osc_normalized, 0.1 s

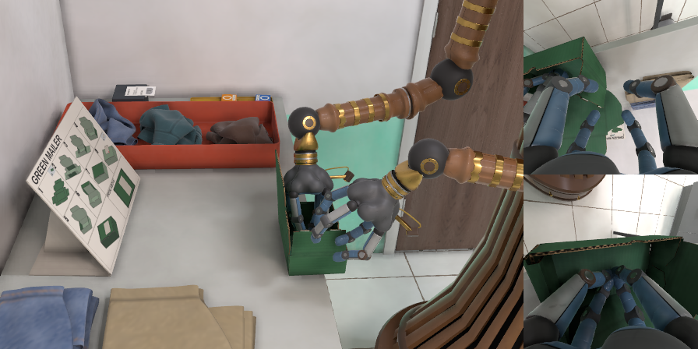R 539 -1 22, -3 47 -88, 69 64 32, 0, tips 0 -5 178, 11 2 181, 3 12 181, -7 5 179. L 521 155 133, 63 -10 -77, -33 86 -39, 71, tips 0 45 179, 44 1 178, 0 -45 179, -45 0 179. Base. Camera 780 1220 976, -8 -84 -53, -100 8 2

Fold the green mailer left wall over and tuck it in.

[0.000, 0.000, 0.000, 0.000, 0.000, 0.000, 1.00, 0.000, 0.000, 0.000, 0.000, 0.000, 0.000, 0.000, 0.000, 0.000, 0.000, 0.000, 0.000, 0.009, -0.030, -0.015, -0.034, 0.063, 0.034, 0.27, 0.000, 0.000, 0.000, 0.000, 0.000, 0.000, 0.000, 0.000, 0.000, 0.000, 0.000, 0.000, 0.000, 0.000, 0.000]
